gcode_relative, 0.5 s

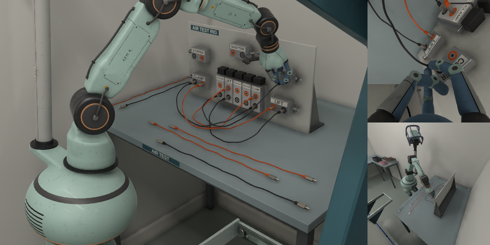R 598 -200 207, 41 3 -91, 91 9 41, 16, tips 0 28 101, 9 3 144, -10 3 144. Base. Camera -645 -1114 778, 59 68 -43, 74 -67 -4

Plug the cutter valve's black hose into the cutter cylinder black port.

G91 G1 X-0.8 Y-0.2 Z0.4 A0.0 B0.0 C0.0 S22.8
M100 (thumb) 0.0 0.1 1.1
M100 (index) 11.4 8.3 7.2
M100 (middle) -10.4 4.9 3.5
